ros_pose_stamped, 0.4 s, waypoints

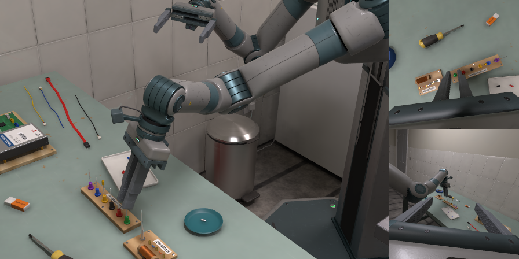R 555 -43 263, 38 92 -7, 92 -37 12, 128. L 716 497 78, 35 14 -92, 37 -93 0, 20. Camera 668 1454 828, -9 -85 -51, -99 10 1
right_pose: {position: {x: 0.5554, y: -0.0430, z: 0.2631}, orientation: {x: -0.584, y: -0.442, z: -0.587, w: 0.346}}
right_gripper: {position: 0.1280}
left_pose: {position: {x: 0.7164, y: 0.4973, z: 0.0780}, orientation: {x: -0.964, y: -0.184, z: -0.191, w: 0.036}}
left_gripper: {position: 0.0201}

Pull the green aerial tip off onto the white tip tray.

right_pose: {position: {x: 0.5554, y: -0.0429, z: 0.2630}, orientation: {x: -0.584, y: -0.442, z: -0.588, w: 0.345}}
left_pose: {position: {x: 0.7162, y: 0.4971, z: 0.0794}, orientation: {x: -0.964, y: -0.184, z: -0.191, w: 0.036}}
left_gripper: {position: 0.0001}
